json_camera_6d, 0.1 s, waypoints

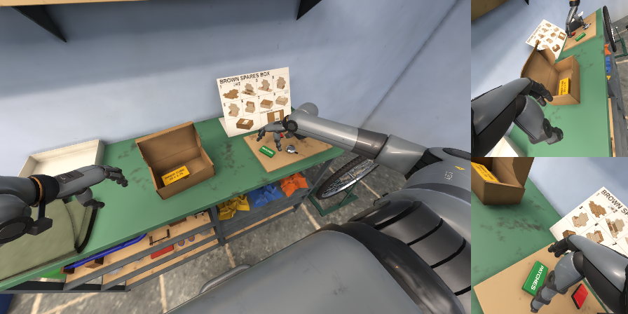R 161 -67 747, 0 66 75, -75 -49 44, 96, tips 17 -10 122, 29 104 124, 6 104 124, -18 103 121. L -369 106 465, -4 56 83, -41 74 -53, 59, tips 16 -9 124, 27 -84 125, 6 -85 124, -16 -84 121. Base. Head -24 50. Camera 607, 0 -65 -76
{"right": {"position": [0.161, -0.067, 0.747], "rotation": [-0.659, 0.568, -0.494, -0.753, -0.494, 0.435], "gripper": 0.096, "thumb": [0.017, -0.010, 0.122], "index": [0.029, 0.104, 0.124], "middle": [0.006, 0.104, 0.124], "ring": [-0.018, 0.103, 0.121]}, "left": {"position": [-0.369, 0.106, 0.465], "rotation": [0.910, 0.362, -0.202, -0.412, 0.743, -0.527], "gripper": 0.059, "thumb": [0.016, -0.009, 0.124], "index": [0.027, -0.084, 0.125], "middle": [0.006, -0.085, 0.124], "ring": [-0.016, -0.084, 0.121]}, "base": [0.000, 0.000, 0.000], "head": [-0.411, 0.864]}

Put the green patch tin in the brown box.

{"right": {"position": [0.161, -0.062, 0.751], "rotation": [-0.672, 0.562, -0.483, -0.741, -0.506, 0.443], "gripper": 0.096, "thumb": [0.017, -0.011, 0.122], "index": [0.028, 0.103, 0.125], "middle": [0.006, 0.104, 0.124], "ring": [-0.017, 0.103, 0.121]}, "left": {"position": [-0.370, 0.106, 0.465], "rotation": [0.910, 0.362, -0.202, -0.412, 0.743, -0.527], "gripper": 0.059, "thumb": [0.016, -0.008, 0.124], "index": [0.027, -0.084, 0.125], "middle": [0.006, -0.085, 0.124], "ring": [-0.016, -0.084, 0.121]}, "base": [0.000, 0.000, 0.000], "head": [-0.404, 0.863]}
